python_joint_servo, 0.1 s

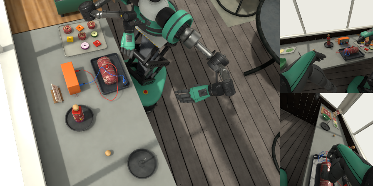R joints 82 13 -62 124 59 -97 52, 324 110 230, 0 1 -100, 70 72 1, 15, tips 17 26 106, 17 68 108, 6 43 75, -10 40 66, -22 39 59. L joints -32 70 79 89 121 -105 -8, 297 500 306, -13 -53 -83, -95 30 -4, 96, tips 15 12 123, 21 -106 124, 4 -106 125, -13 -107 122, -28 -104 102. Torso joints 267. Base. Camera 947 648 1422, -37 -24 -90, -71 70 10
right.servo_j([1.424, 0.224, -1.080, 2.165, 1.033, -1.698, 0.907])
right.gripper.move(0.015)
right.move_thumb(0.017, 0.026, 0.106)
right.move_index(0.017, 0.068, 0.108)
right.move_middle(0.006, 0.043, 0.075)
right.move_ring(-0.010, 0.040, 0.066)
right.move_little(-0.022, 0.039, 0.059)
left.servo_j([-0.564, 1.224, 1.379, 1.557, 2.111, -1.837, -0.146])
left.gripper.move(0.096)
left.move_thumb(0.015, 0.012, 0.123)
left.move_index(0.021, -0.106, 0.124)
left.move_middle(0.004, -0.106, 0.125)
left.move_ring(-0.013, -0.107, 0.122)
left.move_little(-0.028, -0.104, 0.102)
torso.move(0.267)
base.move(0.000, 0.000, 0.000)

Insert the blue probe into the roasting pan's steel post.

finish()
